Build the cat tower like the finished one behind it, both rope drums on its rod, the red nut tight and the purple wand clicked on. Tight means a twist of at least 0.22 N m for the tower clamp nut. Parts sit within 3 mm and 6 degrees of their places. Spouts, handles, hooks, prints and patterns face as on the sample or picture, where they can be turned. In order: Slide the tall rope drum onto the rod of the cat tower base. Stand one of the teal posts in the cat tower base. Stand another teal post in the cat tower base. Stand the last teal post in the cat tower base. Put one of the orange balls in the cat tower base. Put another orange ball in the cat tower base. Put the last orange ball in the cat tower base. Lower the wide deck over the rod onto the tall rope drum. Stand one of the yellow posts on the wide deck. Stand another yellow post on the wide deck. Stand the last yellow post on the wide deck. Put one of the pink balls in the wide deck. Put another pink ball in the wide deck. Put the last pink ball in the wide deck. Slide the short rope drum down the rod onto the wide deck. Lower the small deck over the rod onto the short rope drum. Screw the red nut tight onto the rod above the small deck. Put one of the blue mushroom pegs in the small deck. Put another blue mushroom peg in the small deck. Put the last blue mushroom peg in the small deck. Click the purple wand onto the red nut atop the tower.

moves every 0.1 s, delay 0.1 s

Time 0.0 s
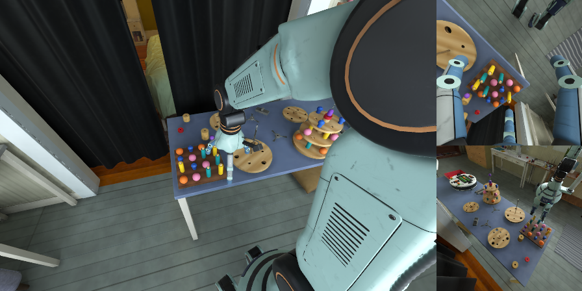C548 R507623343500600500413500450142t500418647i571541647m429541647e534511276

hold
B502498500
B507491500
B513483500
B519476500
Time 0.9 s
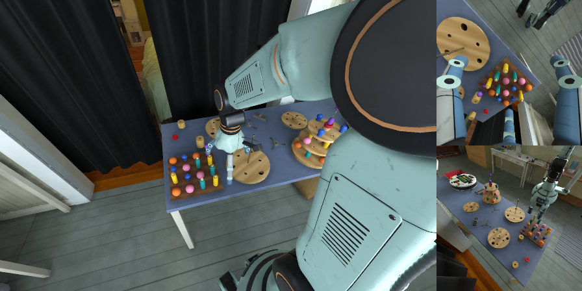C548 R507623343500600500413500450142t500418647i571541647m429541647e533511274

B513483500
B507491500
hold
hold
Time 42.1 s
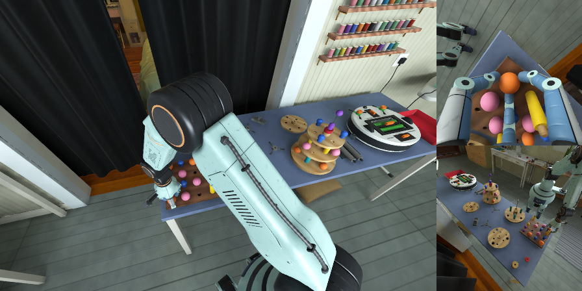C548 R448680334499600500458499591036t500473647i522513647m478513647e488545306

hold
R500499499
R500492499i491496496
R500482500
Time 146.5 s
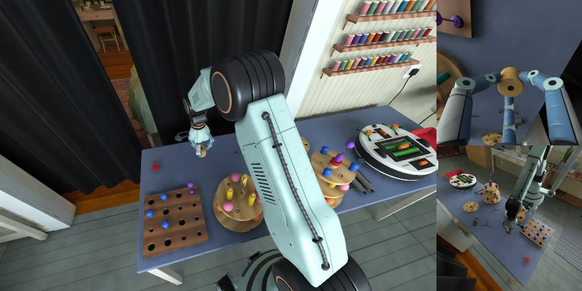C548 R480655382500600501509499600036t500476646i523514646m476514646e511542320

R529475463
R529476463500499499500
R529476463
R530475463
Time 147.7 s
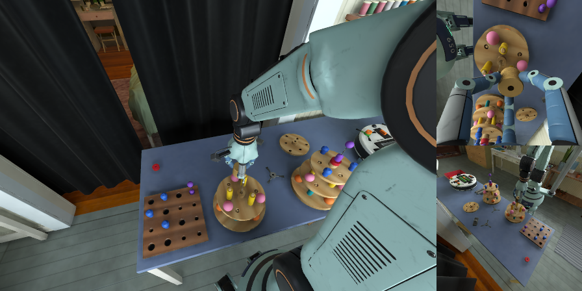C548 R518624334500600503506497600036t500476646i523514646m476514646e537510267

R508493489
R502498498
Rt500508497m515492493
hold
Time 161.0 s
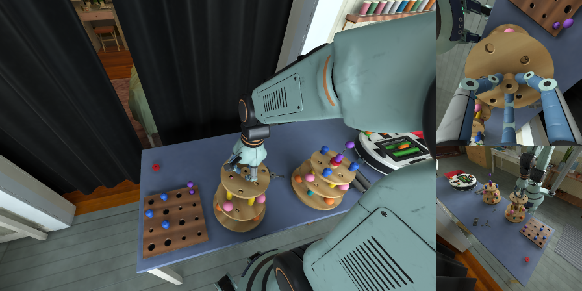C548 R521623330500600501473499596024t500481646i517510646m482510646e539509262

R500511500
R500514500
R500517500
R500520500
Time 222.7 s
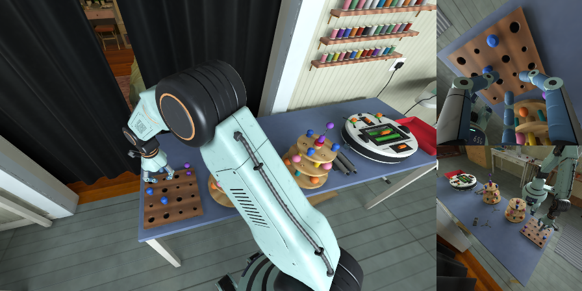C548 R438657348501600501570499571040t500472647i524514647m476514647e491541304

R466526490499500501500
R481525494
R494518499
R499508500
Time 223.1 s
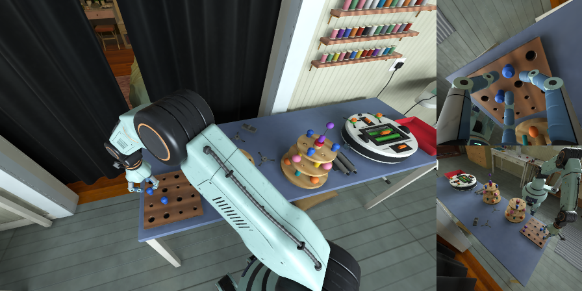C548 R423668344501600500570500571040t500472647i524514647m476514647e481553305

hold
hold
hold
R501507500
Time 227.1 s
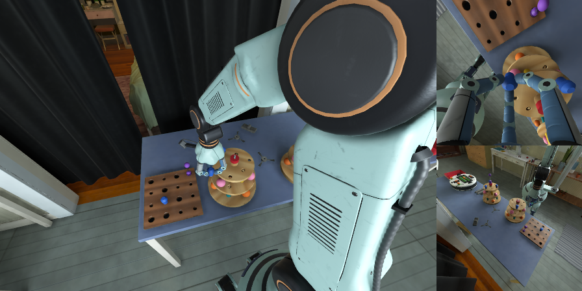C548 R494633340499600501571500570021t500482646i517510646m484510646e527514284

R542482498
R530496499
R515510500
R505511501
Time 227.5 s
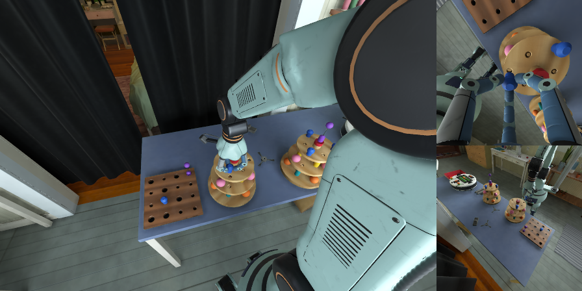C548 R509629339499600501571500570021t500482646i517510646m484510646e534511275

hold
hold
hold
R499505500499500498500
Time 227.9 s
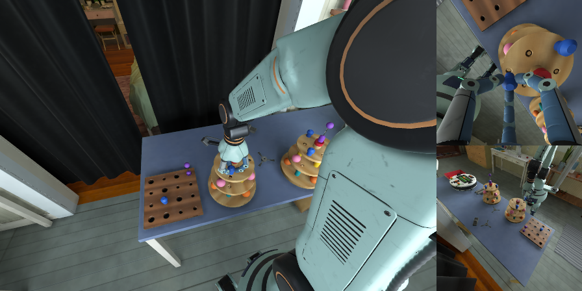C548 R510630339500600501571500570021t500482646i517510646m484510646e533512277

R499511500499500497500
R499513500
R500511499
R500511499
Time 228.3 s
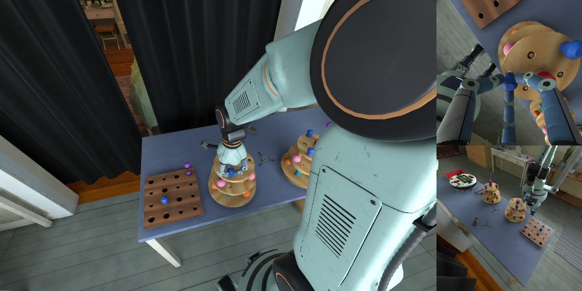C548 R510635339502600500571498570021t500482646i517510646m484510646e532513280

R500510500
hold
hold
R500503500i475486484m526485483
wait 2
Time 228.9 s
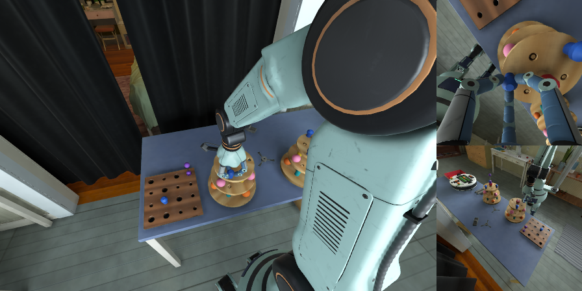C548 R510637339502600500571498570021t500482646i517510646m483510646e531513282

Rt500510495i486493493m514492493
Rt500499500i499500500m501500500
Rt500498500i502501500m498501500
Rt500496500i503502500m497502500
Rt500493500i506503500m494503500
Rt500492500i507504500m494503500
Rt500495500i504502500m496502500
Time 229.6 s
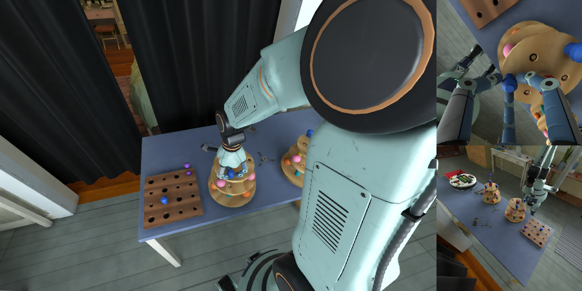C548 R510638339502600500571498570030t500478646i520512646m480512647e531513282

hold
R500493500
R500481500
R494472499
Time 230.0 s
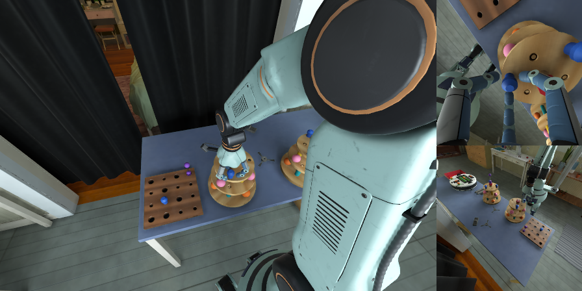C548 R510637339502600500571498570039t500473646i524514646m476514647e531513281

R484470498
R472484497t500499501i501500501m499501500
R462509497500500501500
R456528497
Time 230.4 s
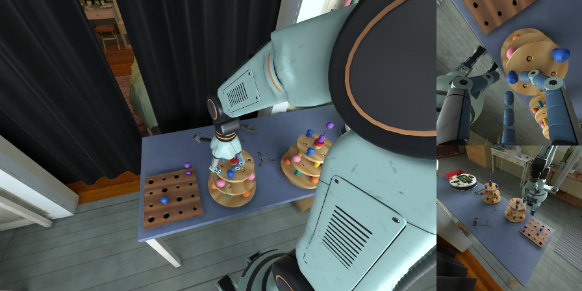C548 R503626339502600500571498570039t500472646i524514646m476514647e533512276

R455533496
R456533495
R457532495
R456533495
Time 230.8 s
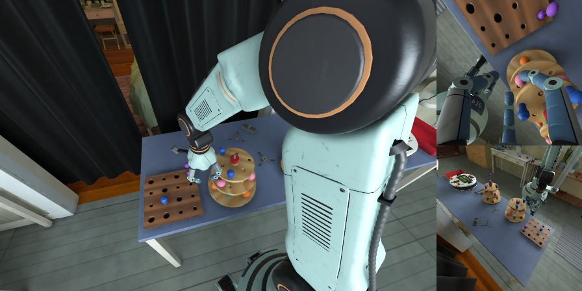C548 R484639337502600500571498570041t500472647i525514647m475514647e522517287

R455533496500500502500
R455533496
R456533495
R456533495
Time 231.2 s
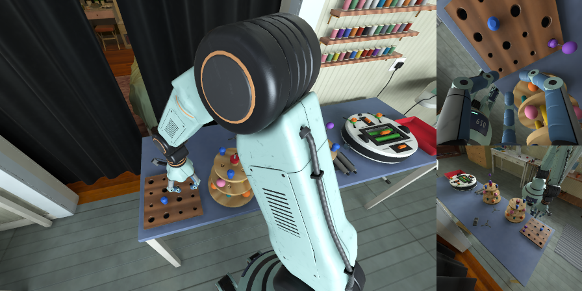C548 R464653335501600500571499570041t500472647i525514647m475514647e507526296

R456533496500500502500
R461529496
R471522497
R483513498
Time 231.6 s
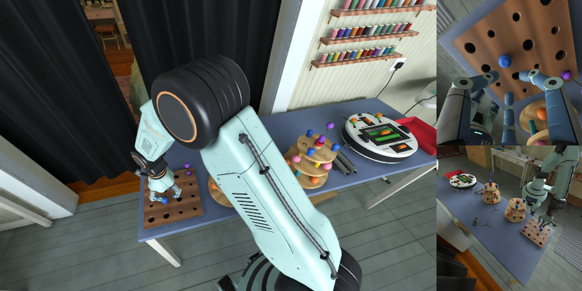C548 R446667333501600500571500570041t500472647i525514647m475514647e492538301

R493506500
hold
hold
hold
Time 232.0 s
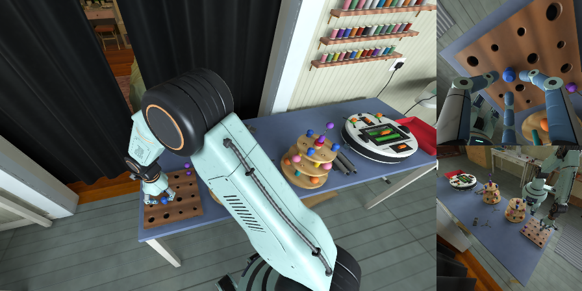C548 R441670333500600500571500570041t500472647i525514647m475514647e488542302

R500506499
R500513499501499500500
R501515500
R501513500
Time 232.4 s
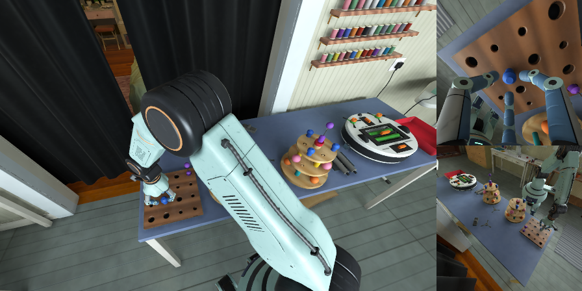C548 R441673332500600500571500571041t500472647i525514647m475514647e487543302

R500507500
hold
R500500500
Rt500506500i494497500m504497500
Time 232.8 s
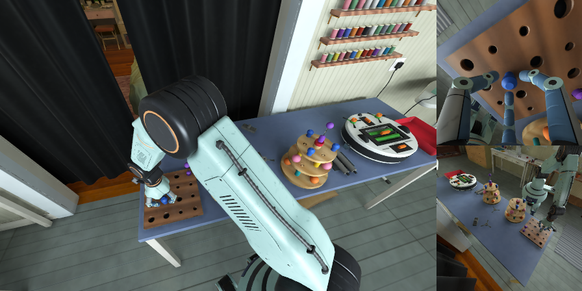C548 R441676333500600501570500571041t500472647i525514647m475514647e486545303

hold
Rt500506500m504497500
Rt500506500i494497500m505498500
Rt500506500i494497500m505498500
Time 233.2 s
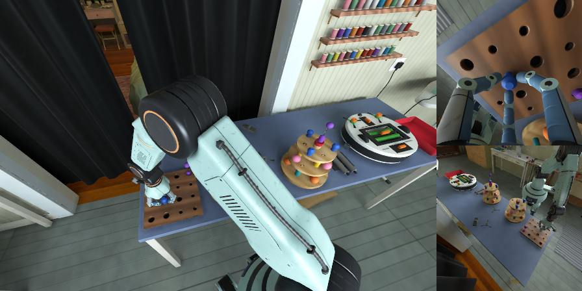C548 R441677333500600501570500571030t500478647i520511647m479512647e486545303

Rt500506500m505498500
Rt500502499i497498498m502499499
Rt500509495i487493493m511493494
Rt500517491i478487486m521488488
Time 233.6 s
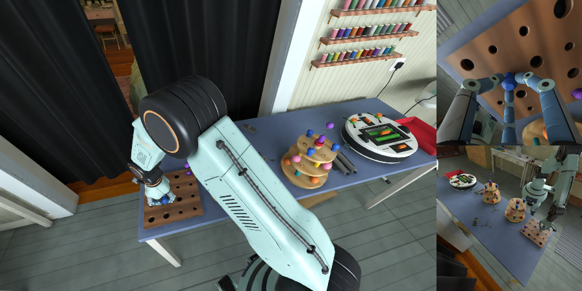C548 R441676333500600501570500571024t500481647i517510648m481511647e486545303

Rt500522487i473484481m527485482
R500499500t500521489m526485483
R500493500t500518491i477486485m523487486
R500487500t500514493i481489489m519489490
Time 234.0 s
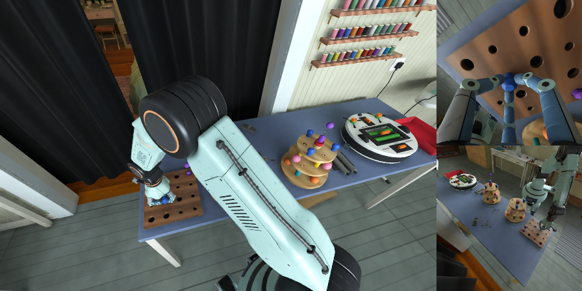C548 R441676333500600501570500571021t500483646i516509646m482510646e486545303

R500479500
R500472500
R502461501
R506451502
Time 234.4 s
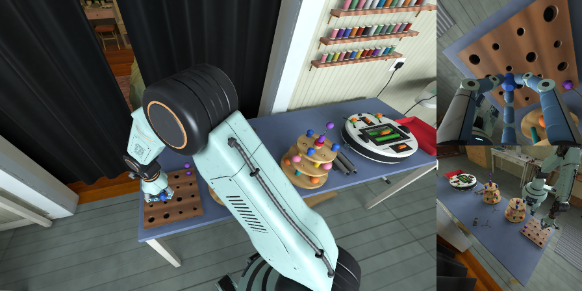C548 R441666332500600501570500571021t500483646i516509646m482510646e490540300

R514449504t500515492i480488488m520489488
R522453507t500517491i478487486m523487486
R533459510t500519490i475485484m525486484
R541467513t500520489i474485483m526485483
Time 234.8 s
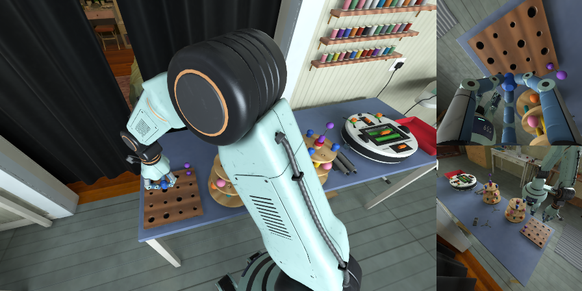C548 R449644335499600501570500571021t500483646i516509646m482510646e501528294

R545475514
R548480514
R550482515
R550482515500501499500
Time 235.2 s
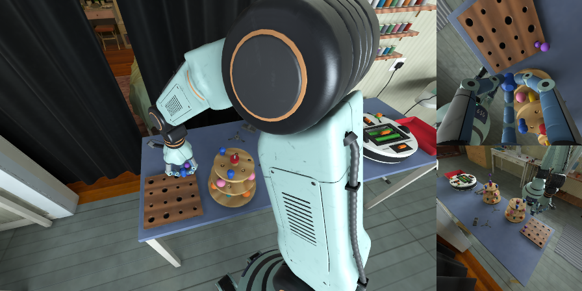C548 R469633341499600501570500571021t500483646i515509646m482510646e516519290

R549482515
R549482515
R550482515
R549482516
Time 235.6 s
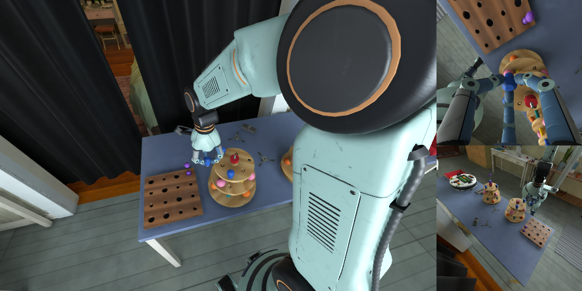C548 R492625347499600501571500571021t500483646i515509646m482510646e527515284

R549482516
R549483516
R550487516
R549495516
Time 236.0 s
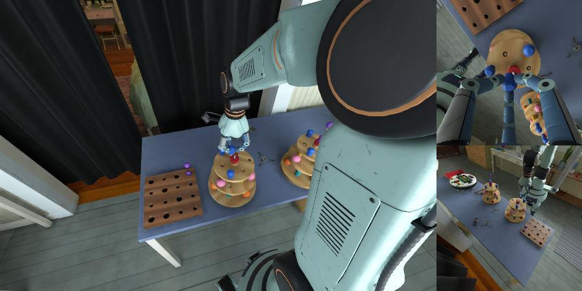C548 R513617354499600501571500571021t500483646i515509646m482510646e533512280

R542513514
R532530511
R519535506
R508528503
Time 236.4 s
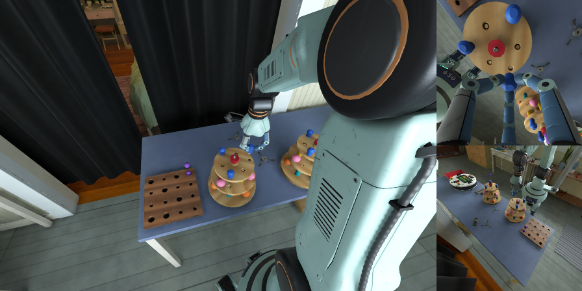C548 R530625359499600501571500570021t500483646i515509646m482510646e535514285

R502516501500500500500
R500505500t500518491i477487485m524487485
Rt500514493i482489489m519490489
hold
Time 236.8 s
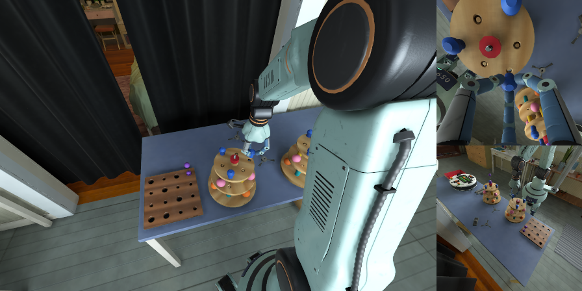C548 R531630359499600501571500571021t500483646i516509646m482510646e535515290

R499501500500500499500m519489489
R498506500500500498500
R498510501500500496500
R498511501
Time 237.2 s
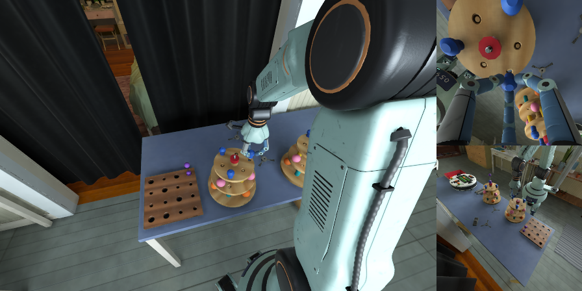C548 R531632359501600501571499570021t500482646i516509646m482510646e535515290

R499511500
R500512499
R500511500
R500506500t500516492i479488487m522488487
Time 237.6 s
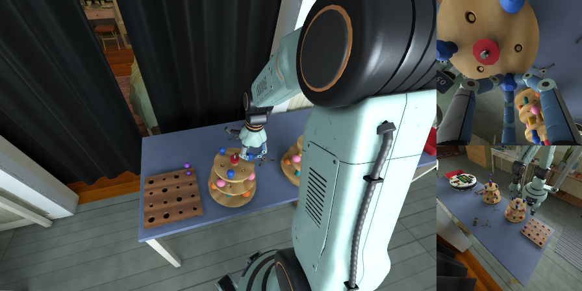C548 R530637359503600501571497571021t500482646i516509646m482510646e534517293

R500503500t500518491i477487485m524487485
Rt500520490i474485484m526485484
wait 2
Rt500510495i486492493m514492493
Rt500499500i499500500m501500500
Rt500498500i502501500m498501500
Rt500496500i503502500m497502500
R500501500t500493500i506504500m494503500
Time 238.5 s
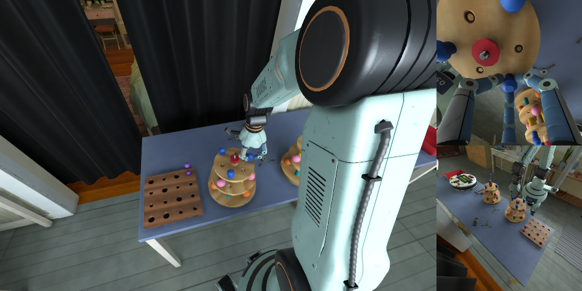C548 R530637359503600501571497571025t500480646i517510647m480512646e534517294

Rt500492500i507504500m493504500
Ri505503500m497502500
hold
R500493501m501499500
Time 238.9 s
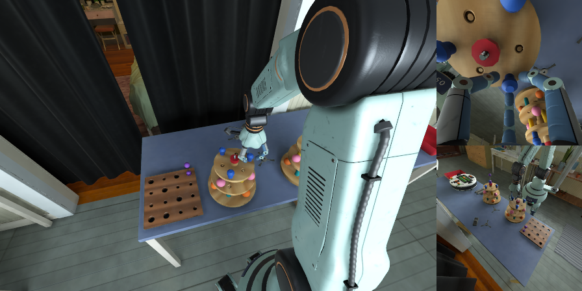C548 R530638359503600501571497571040t500473646i523514646m475515646e534517294

R500482500
R496471500t500500501m501499501
R488462501
R475467503
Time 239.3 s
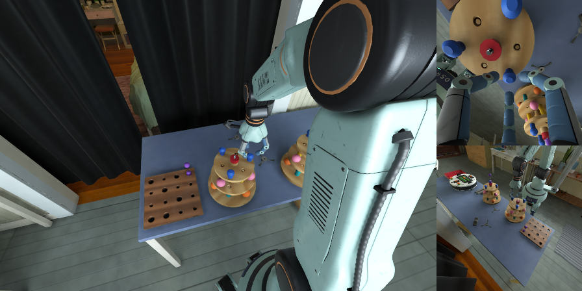C548 R529628359503600501571497570040t500472646i524514646m476514646e534515290

R460486506
R449500508500500501500t500498500i502501500m498501500
R446505508
R447506507
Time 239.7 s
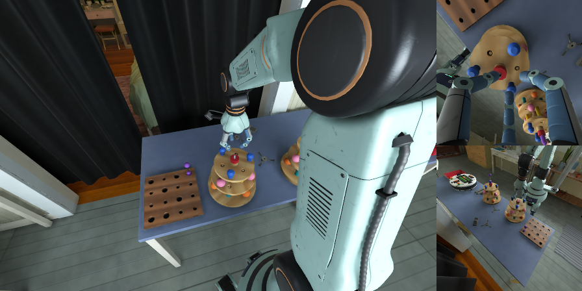C548 R511622362503600501571497570041t500471647i525514646m476514647e531515288

R447507507
R448507508
R447507508500500502500
R449510507
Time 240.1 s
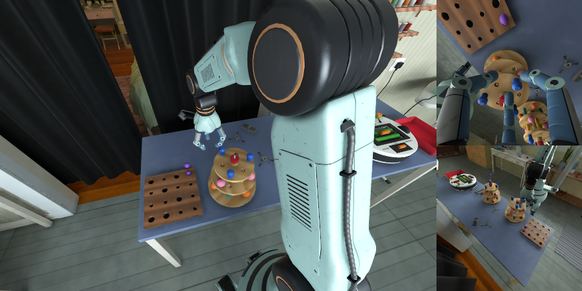C548 R488625365503600501571497570043t500470647i526515646m474515647e523520296

R451516507
R457526506
R466538505500500502500
R478546504
